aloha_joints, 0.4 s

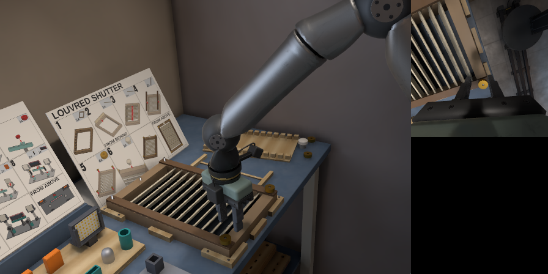R joints -2 27 11 111 -10 44 125, 503 85 885, -1 -4 -100, -97 26 0, 38. Torso joints 474. Base. Camera 117 687 1459, 52 -72 -45, -83 -55 -8
[-0.039, 0.470, 0.196, 1.933, -0.182, 0.777, 2.180, 0.35, 0.474, 0.000, 0.000, 0.000]

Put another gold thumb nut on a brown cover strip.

[0.108, 0.465, 0.155, 1.938, -0.283, 0.799, 1.988, 0.35, 0.474, 0.000, 0.000, 0.000]
